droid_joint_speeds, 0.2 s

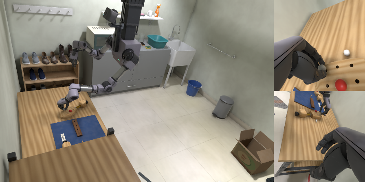R joints 10 38 132 69 -95 -21, 420 -270 222, 0 0 -100, 50 86 0, 46, tips 15 16 124, 23 78 125, 5 78 125, -11 41 66, -27 38 60. L joints 36 4 68 30 -78 -46, 639 229 71, -1 0 -100, -71 70 0, 10, tips 15 -32 124, 21 -58 126, 5 -56 125, -12 -43 56, -28 -40 51. Torso joints 507. Base. Camera 877 1581 1200, -49 -69 -54, -86 47 18

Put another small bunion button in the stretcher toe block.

[0.00, 0.00, 0.00, 0.00, 0.00, 0.00, 0.52, 0.000, 0.000, 0.000, 0.000, 0.000, 0.000, 0.000, 0.000, 0.000, 0.000, 0.000, 0.000, 0.000, 0.000, 0.000, -0.01, 0.00, -0.05, 0.00, 0.05, -0.03, 1.00, 0.000, 0.000, 0.000, 0.000, 0.000, 0.000, 0.000, 0.000, 0.000, 0.000, 0.000, 0.000, 0.000, 0.000, 0.000, 0.000, 0.000, 0.000, 0.00]
